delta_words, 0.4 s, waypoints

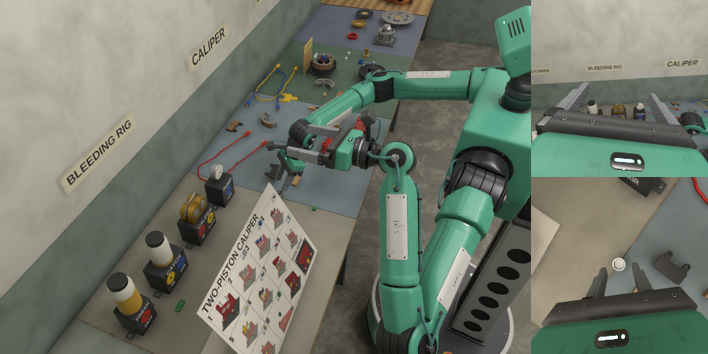R -1 1030 994, -35 92 -14, -37 0 93, 46. L 51 600 708, -90 7 44, 44 22 87, 110. Base. Camera 1099, -4 71 70, 100 6 0

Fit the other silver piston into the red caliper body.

R left 5 down 41 near 4 tipaway 0 L right 0 tipaway 0 B500500500
